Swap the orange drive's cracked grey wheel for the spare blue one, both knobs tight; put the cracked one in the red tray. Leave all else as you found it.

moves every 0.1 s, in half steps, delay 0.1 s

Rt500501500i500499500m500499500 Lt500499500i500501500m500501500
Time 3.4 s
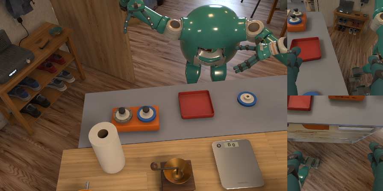C548 R474699547505588453401498486126t500425646i512574647m488574647e454703620 L593713493416549522523496597126t500575645i512426647m488426647e679743506

R500500492498502496500t500505500i500495500m500495500 L504500498497498497500t500491500i500509500m500509500
R498502476498508490500 L511498497494494492500t500491502i500503501m500503501
R498504458499514483500t500504500i500496500m500496500 L518498495490488485500t500486504i500511503m500511503
R498506443498518476500t500504500i500496500m500496500 L525498493485482478500t500498499i500504499m500504499
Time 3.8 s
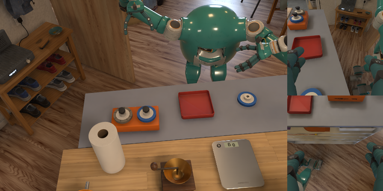C548 R474699542508587452400505492121t500430646i512568647m488568647e453703618 L595713492418555516519499598116t500565648i512432648m488432648e681740507

R496508428498522470500i500496500m500496500 L534498490481476471500i500502499m500502499
R495508414497526465500t500503500i500496500m500496500 L539498490478472465500t500503497i500500498m500500498
R496510398498530458500t500503500i500496500m500496500 L543498489475470463500t500499499i500502499m500502499
R494510386498534452500t500503500i500496500m500496500 L543500489473470461500t500492502i500507501m500507501
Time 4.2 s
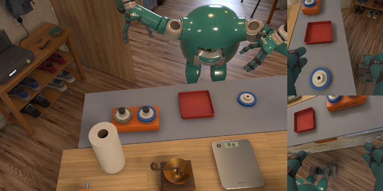C548 R473700527519584449404526507112t500434646i512564647m488564647e451702611 L602713490430571494503511599112t500565646i512436647m488436647e685732510

R493512379500536448500t500503499i500497499m500497499 L543500489475470460500t500479502i500516502m500516502e513440521
R494512374502536445500t500504499i500497499m500497499 L542500487475470460500t500501500i500499500m500499500e518430530
R497512377507534446500t500504500i500496500m500496500 L539498490476472464500t500507498e518434533
R502512384509534446500t500504500i500495500m500495500 L535498492479476470500e514442532
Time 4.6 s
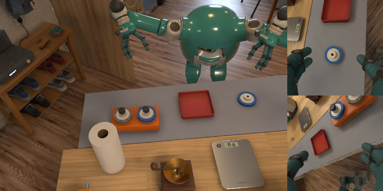C548 R472703497539572443430564533102t500439645i512558646m488558646e445710586 L613713486461585464486534593101t500559647i512441648m488441648e690715517

R512512402514536450500t500506500i500495500m500495500 L527500492484482477500e508458524
R526512423517538456500t500504500i500495500m500495500 L520500494488486483500e503474514
R542510449520540461500t500508500i500495500m500495500 L511500497493492490500e500486506
R556510473524542465500t500503500i500495500m500495500 L506500500
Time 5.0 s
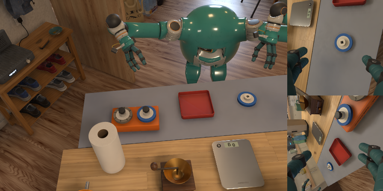C548 R476705481546565440463576553092t500444645i512553646m488553646e445717572 L618713484476585453481544588107t500563645i512438647m488438647e691709520

R571512500529546472500t500508500i500495500m500495500
R586512522533548476500t500502500i500495500m500495500
R596510540535552480500t500507500i500495500m500495500
R605512554536554485500t500502500i500495500m500495500
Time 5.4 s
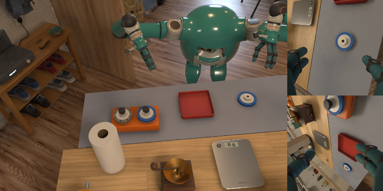C548 R495708483537571440504563577078t500451645i512547646m488547646e446715568 L618713485477585452481544588107t500563645i512438647m488438647e691708520

R610512561535556486500t500507500i500495500m500495500
R608512560532558486500t500502500i500495500m500495500
R603512557529556489500t500507500i500495500m500495500
R592510550526552489500t500504500i500495500m500495500
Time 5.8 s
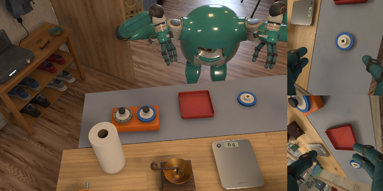C548 R517711496520581446543543580067t500457645i512541646m488541646e454710554 L618713485477585452481544588107t500563645i512438647m488438647e691708520

R579510544522546491500t500505500i500495500m500495500e552450450
R566508537517538494500t500505500i500495500m500495500e543444474
R551506531513530495500t500505500i500495500m500495500e536452485
R539504523510524495500t500505500i500495500m500495500e531464488
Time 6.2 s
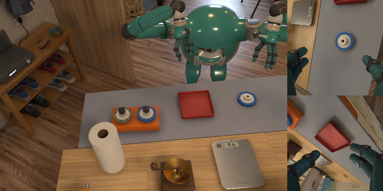C548 R532713504509587452566531568055t500463646i512535646m488535646e464700546 L618713485477585452481544588107t500563645i512438647m488438647e691709520

R523504513506514497500i500497500m500497500e520478494
R510502507t500511498i500492499m500492499
R501500501501502499500t500504500i500497500m500497500
Rt500499500i500501500m500501500
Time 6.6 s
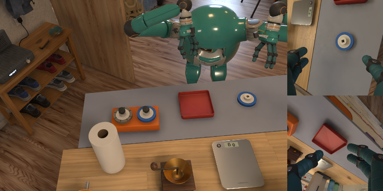C548 R535713506507588454571528564041t500471645i512529646m488529646e466697545 L618713485477585452481544588107t500563645i512438647m488438647e691709520

R500500500500500500500
R500500500
hold
B501497501
B502494502
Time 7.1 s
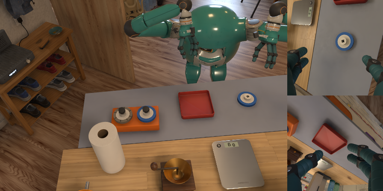C548 R535713506507588454571528564047t500467645i512532646m488532646e466697545 L618713485477585452481544588107t500563645i512438647m488438647e690709520

B503492503
B503489504
B504486505
B505484506
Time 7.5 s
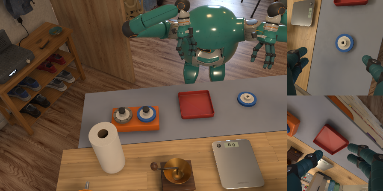C548 R532713505507588454571528565047t500467645i512532646m488532646e463697543 L616713484477585452480544587107t500563645i512438647m488438647e688709520

B506482507
B506479508
B507477509
B508474510
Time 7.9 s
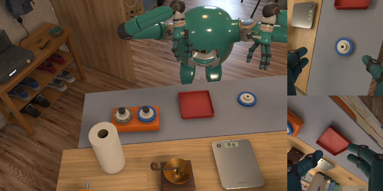C548 R526713502508588454569528566047t500467645i512532646m488532646e455697538 L610713483478585451478544587107t500563645i512438647m488438647e680709522

R499500499 B509472510
B509470511
B510469512
L500500500 B511468513
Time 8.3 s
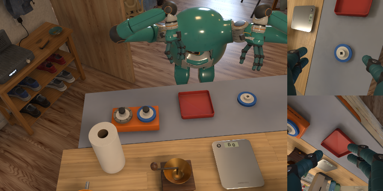C548 R516713498510588454567528569047t500467645i512532646m488532646e444697531 L601713482480585451476544586107t500563645i512438647m488438647e670709522

B511466513
B511464513
B512463514
B512462515
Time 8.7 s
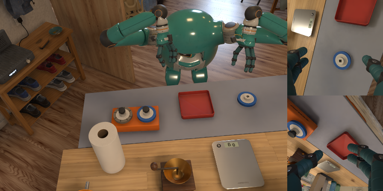C548 R505713493512588454564528571047t500467645i512532646m488532646e431697523 L590713480482585450472544585107t500563645i512438647m488438647e657709523

B512461515
B512460515
B513460515
B513460515
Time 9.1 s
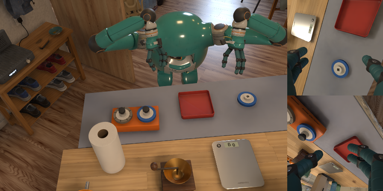C548 R493713486514588455561528574047t500467645i512532646m488532646e418697513 L579713477484585449468544584107t500563645i512438647m488438647e644709523

B513460515
B513460515
B513460515
B513460515
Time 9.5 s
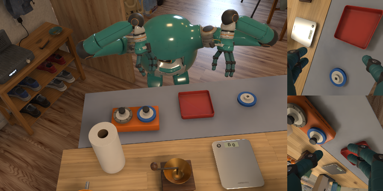C548 R481713479516588456558528577047t500467645i512532646m488532646e405697502 L567713473486585449465544582107t500563645i512438647m488438647e630709522

B512461515
B512462515
B512463514
B511464513
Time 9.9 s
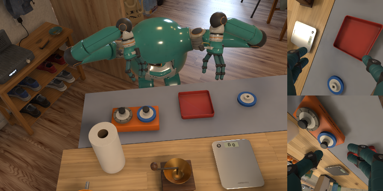C548 R470713471518588456554528579047t500467645i512532646m488532646e392697491 L556713470489585448461544581107t500563645i512438647m488438647e616709521

B511465513
B511467513
B510469512
B509471511
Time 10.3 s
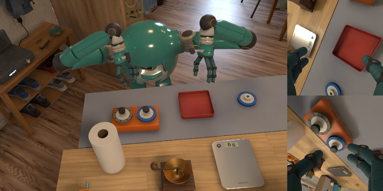C548 R461713465519588457552528581047t500467645i512532646m488532646e385697483 L547713466491585448458544579107t500563645i512438647m488438647e607709520

B509472510
B508474510
B507476509
B506479508
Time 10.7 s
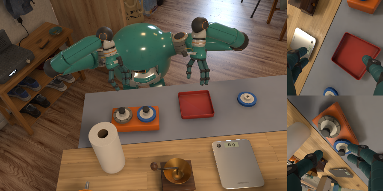C548 R452713458521588458549528583047t500467645i512532646m488532646e374697473 L538713462493585447456544578107t500563645i512438647m488438647e596709518

B506481507
B505484506
B504486505
B504489504
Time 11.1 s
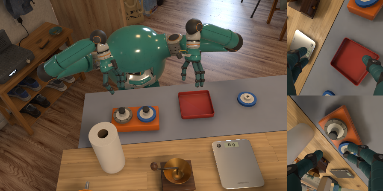C548 R447713454522588458547528584047t500467645i512532646m488532646e369697468 L533713460494585447454544577107t500563645i512438647m488438647e590709517

B503492504
B502494503
hold
hold
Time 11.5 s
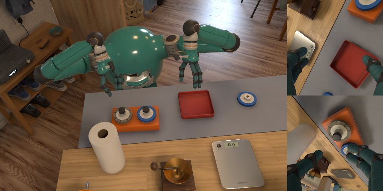C548 R445713452522588459546528584047t500467645i512532646m488532646e368697466 L531713459494585447453544576107t500563645i512438647m488438647e588709517

hold
hold
hold
hold
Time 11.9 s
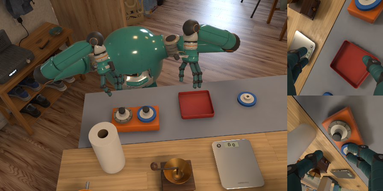C548 R445713452522588458546528584047t500467645i512532646m488532646e368697466 L531713459494585447453544576107t500563645i512438647m488438647e588709517

R503504497506506500500t500502500i500499500m500499500
R505508491511512500500t500506499i500495499m500495499
R508514486517518502500t500502500i500498500m500498500e515492495
R509518484521522503500t500507499i500494500m500494500e518486498
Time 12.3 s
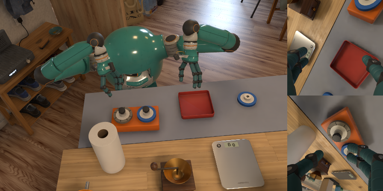C548 R446714451520590462551523583042t500471645i512529646m488529646e370696465 L531713459494585447453544576107t500563645i512438647m488438647e588709517

R512520481527530503500t500498501i500501501m500501501e527490492
R515526475531538505500
R516530474533540506500
R515530475531538507500e535492489
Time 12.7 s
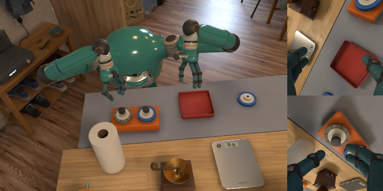C548 R448719447510597479569509572042t500470645i512529647m488529647e377696462 L531713459494585447453544576107t500563645i512438647m488438647e588709517

R513528477526534508500e531490493
R511522483520530508500e528498491
R508520486516522507500e524500492
R505514488512516505500e514498497
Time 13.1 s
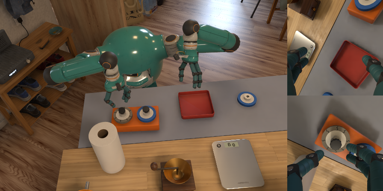C548 R451724443502600495583501556043t500469646i512530647m488530647e382694460 L531713459494585447453544576107t500563645i512438647m488438647e588709517

R503508494e504496501
Re501498501
hold
hold
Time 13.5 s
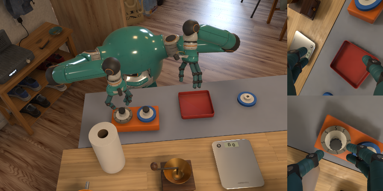C548 R451726442500600500587500549043t500469646i512530647m488530647e384694460 L531713459494585447453544576107t500563645i512438647m488438647e588709517

R499508501t500501500i500499500m500499500
R499520501
R499530501
R499536501501500499500
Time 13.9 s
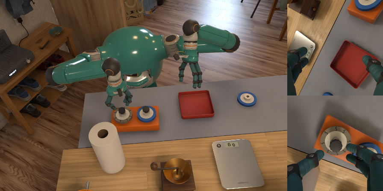C548 R451728442500600500587501550042t500470646i512529647m488529647e384695460 L531713459494585447453544576107t500563645i512438647m488438647e588709517

R499538501
R499534501t500504500i500496500m500496500
R499528501t500512500i500488500m500488500
R500518500t500507498i500494499m500494499
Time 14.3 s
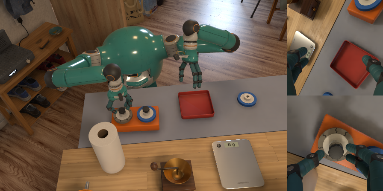C548 R451737442500600500587500550037t500472646i512527647m488527647e381699458 L531713459494585447453544576107t500563645i512438647m488438647e588709517

Rt500502500i500498500m500498500
R500502500t500502499i500498499m500498499
Rt500514496i500489497m500489497
Rt500524490i500481493m500480493
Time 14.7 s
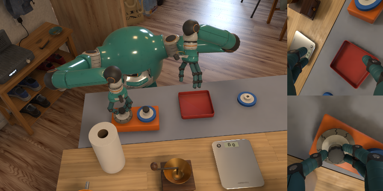C548 R451738442500600500587500550024t500479645i512520646m488521646e381699458 L531713459494585447453544576107t500563645i512438647m488438647e588709517

Rt500528486i500478491m500477491
Rt500522490i500484494m500481493
Rt500519492i500486495m500484494
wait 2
R500500500500488500500
R501500499500470500500
R501500499500450500500
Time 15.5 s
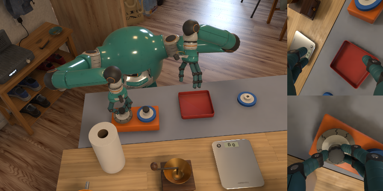C548 R451738442500600500585500552022t500481644i512519646m488521646e381699458 L531713459494585447453544576107t500563645i512438647m488438647e588709517

R501500499500430500500t500522491i500483494m500482494
R503500497500410500500t500524489i500481493m500480493
R504500498500396500500t500526488i500480492m500479492e504512493
R504500498499390499500t500525488i500481493e501496501
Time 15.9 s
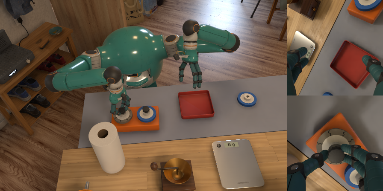C548 R451738442500600500542500591022t500481644i512518646m488520646e382702456 L531713459494585447453544576107t500563645i512438647m488438647e588709517

R504500498499388499500
R506500500500388500500e504500498
R506500500501388499500e504494501
R506500500501388499500
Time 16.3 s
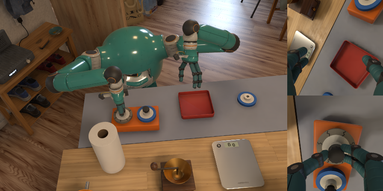C548 R451738441500600500472500596022t500481644i512518646m488520646e382702456 L531713459494585447453544576107t500563645i512438647m488438647e588709517

R506500503500388500500e504500498
R506500503499388499500e501494501
R504500504500388497500
R504500504501388499500t500524489e501496501
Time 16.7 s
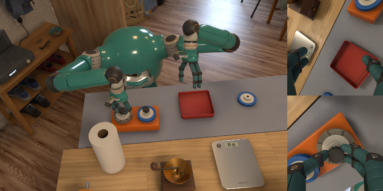C548 R452738441500600500407500536022t500481644i512519646m488521646e383702456 L531713459494585447453544576107t500563645i512438647m488438647e588709517

R504500504500388500500
R503500506501388499500e500500500
R503500506501388499500e497496503
R502500504501388499500
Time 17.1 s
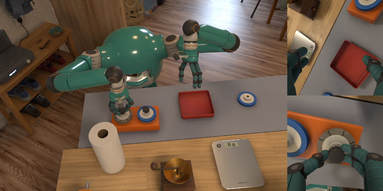C548 R452738442500600500410500456022t500481644i512519646m488521646e383701456 L531713459494585447453544576107t500563645i512438647m488438647e588709517

R500500506501388499500e496500502
R500500506501388499500e497496503
R499500504501388499500
R499500504501390499500e497502500
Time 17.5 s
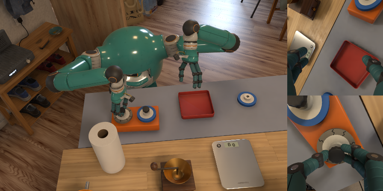C548 R452738442500600500462500408022t500481644i512519646m488521646e383701457 L531713459494585447453544576107t500563645i512438647m488438647e588709517

R499500504501390499500e494496503
R497498503500388500500t500523489i500482493m500480492e496498502
R497498503500388500500e497496503
R497496500501388499500
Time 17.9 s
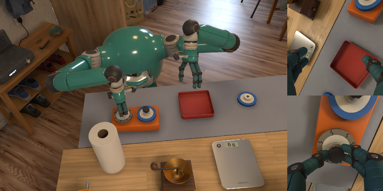C548 R452738443500600499550500414022t500481644i512519646m488521646e382701457 L531713459494585447453544576107t500563645i512438647m488438647e588709517

R497496500501396499500e501510496
R500496500500434500500
hold
R500496500500496500500
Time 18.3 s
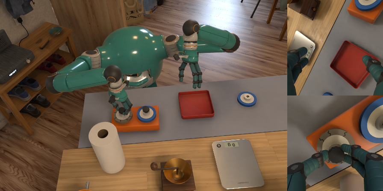C548 R451738443500600500590500457022t500481644i512518646m488521646e382703456 L531713459494585447453544576107t500563645i512438647m488438647e588709517

hold
hold
R501498499501496501500t500518493i500486495m500484495
R503500494501494501500t500506498i500495499m500494499
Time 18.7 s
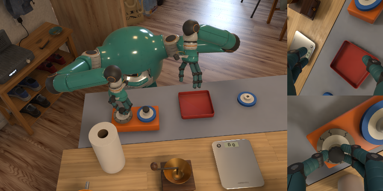C548 R451738443500600500591500458022t500481645i512519646m488521646e382703456 L531713459494585447453544576107t500563645i512438647m488438647e588709517

R503500494500498500500t500499500i500501500m500501500
R501500496500510500500t500499499i500502500m500503500
R500502497499540501500t500499499i500504500m500504500
R500502497499572501500t500498499i500505500m500505500
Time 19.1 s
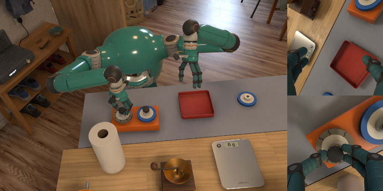C548 R452738442500600500589500454027t500477645i512520646m488522646e382703456 L531713459494585447453544576107t500563645i512438647m488438647e588709517

R500500500500596500500t500496500i500507500m500504500e496480510
R501500501500608500500t500495500m500503500
R500500500500612500500t500496501
R500500500500612500500t500498501e496482510
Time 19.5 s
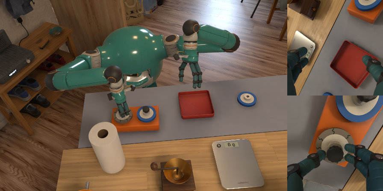C548 R452738442500600500537500407037t500472645i512527646m488527646e382700457 L531713459494585447453544576107t500563645i512438647m488438647e588709517

R500500500500612500500
R500500500499614501500
R500500500500614503500e500480511
R500500500500612500500
